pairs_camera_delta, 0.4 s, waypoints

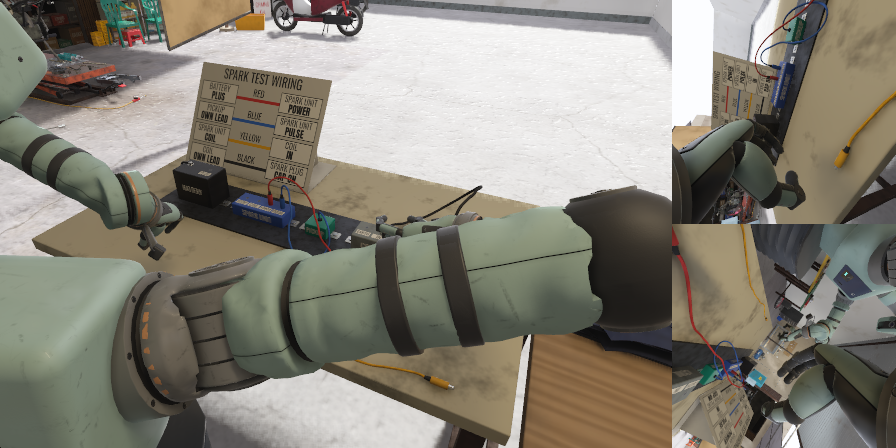R 105 -2 694, -28 -32 90, -96 15 -25, 36, tips 12 15 104, 18 64 105, 3 64 105. L -336 27 784, -46 59 66, -43 51 -75, 17, tips 14 -19 90, 14 -60 91, 5 -36 63. Base. Camera 572, 1 -82 -57

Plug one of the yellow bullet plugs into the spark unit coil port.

R: grip=+1 thumb thumb_x=-1 thumb_y=-1 thumb_z=+0 index index_x=+0 index_y=+0 index_z=+0 middle middle_x=+0 middle_y=+0 middle_z=+0 | L: position x=-2 y=+83 z=+57 rotation rx=+0.6 ry=+0.0 rz=+0.0 grip=-1 thumb thumb_x=+0 thumb_y=+1 thumb_z=+0 index index_x=+0 index_y=-1 index_z=+0 middle middle_x=+0 middle_y=+0 middle_z=+0 | base forward=+0 left=+0 turn_left=+0.0
